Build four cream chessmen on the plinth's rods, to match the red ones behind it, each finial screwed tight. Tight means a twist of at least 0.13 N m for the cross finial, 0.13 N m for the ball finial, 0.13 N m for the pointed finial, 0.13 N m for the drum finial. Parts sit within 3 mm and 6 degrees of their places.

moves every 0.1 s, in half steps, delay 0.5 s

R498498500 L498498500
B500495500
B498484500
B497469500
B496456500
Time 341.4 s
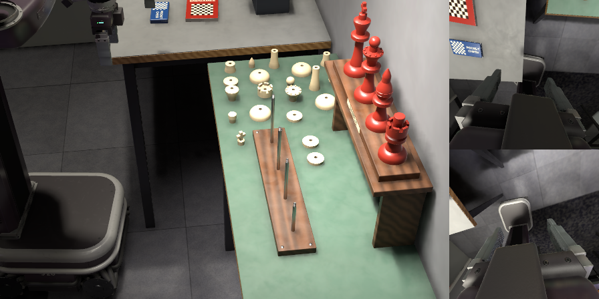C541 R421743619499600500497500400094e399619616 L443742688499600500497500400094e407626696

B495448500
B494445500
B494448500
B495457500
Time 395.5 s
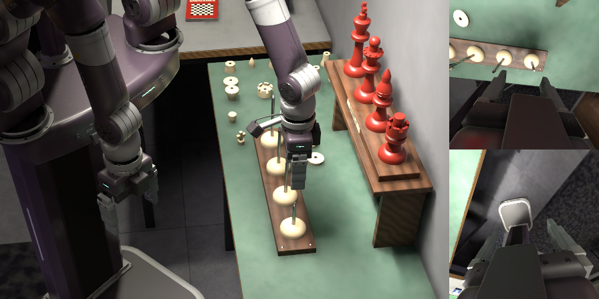C541 R449743478499600500436500423094e430619490 L531749515501600500504500400073e499637544

L505508630503490500500
L508508628503488500494
L515508627503488500500
L522506627504488499495
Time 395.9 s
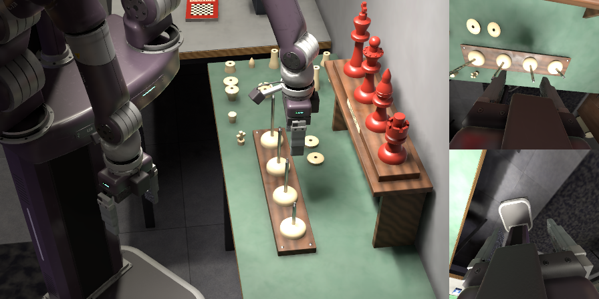C541 R449743478499600500436500423094e430619490 L533749540500600499505499400069e501632559

L528506625504488499500
L533508624503490500494
L536506621
L536506624503498498497
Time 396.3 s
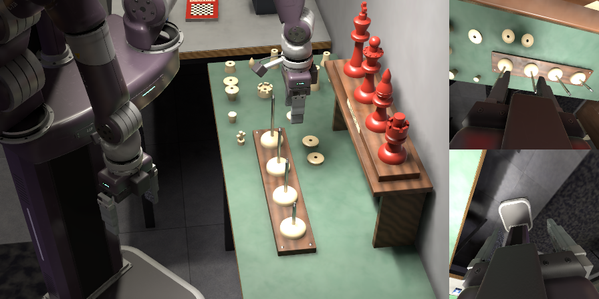C541 R449743478499600500436500423094e430619490 L535751568499600499512499401058e505631574

L536506624
L534506623503500500500
L536508621503504500500
L534516615504508499500
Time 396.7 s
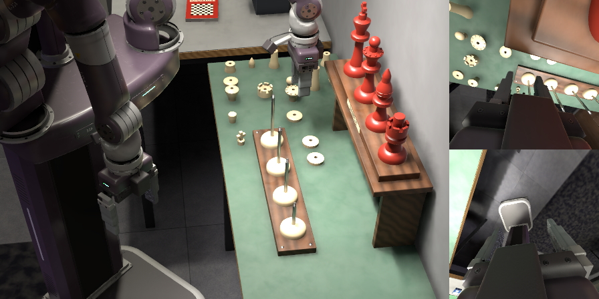C541 R449743478499600500436500423094e430619490 L541753594499600499520499402047e509634591

L527532600503510498500
L522548577502510499500
L513550546
L503542520
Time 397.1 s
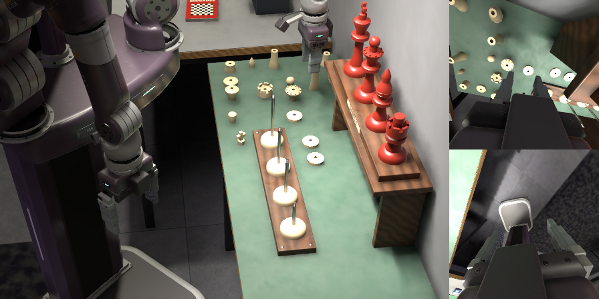C541 R449742478500600500436500423094e430619490 L550754620499600499521499402044e512640606

L498522507
L498506501
L497500500
hold
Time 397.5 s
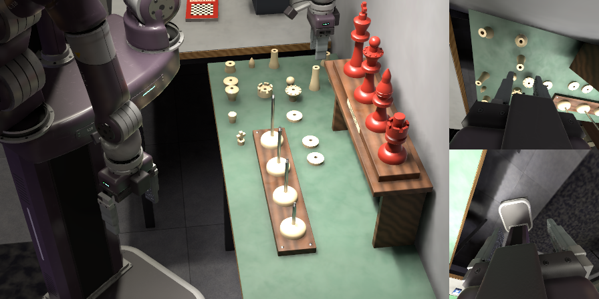C541 R449742479500600500436500423094e430619490 L557761641499600499514499401044e516653618

hold
hold
hold
L496496498
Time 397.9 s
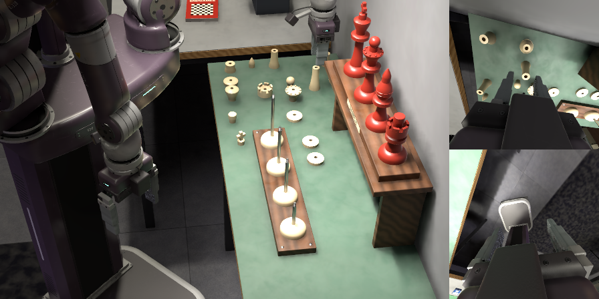C541 R449742478499600500436500423094e430619490 L558767643499600500514500401044e518658620

hold
hold
L497500500
L495514494
L491528489
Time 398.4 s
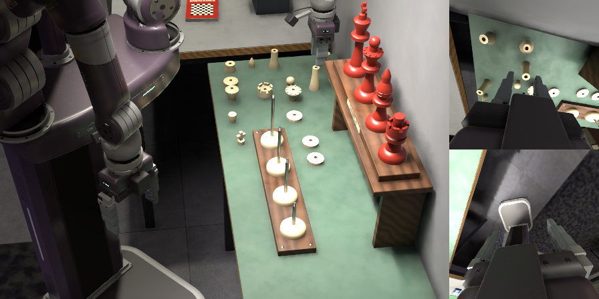C541 R449742478499600500436500423094e430619490 L558767643500600500514500401044e518658620

L491534492
L492534493
L495526496
L496516498
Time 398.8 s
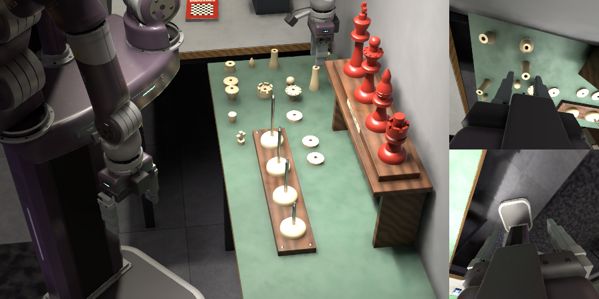C541 R449742478499600500436500423094e430619490 L558768643500600500514500401044e517658620

L497506500
hold
hold
L499496498502500499469
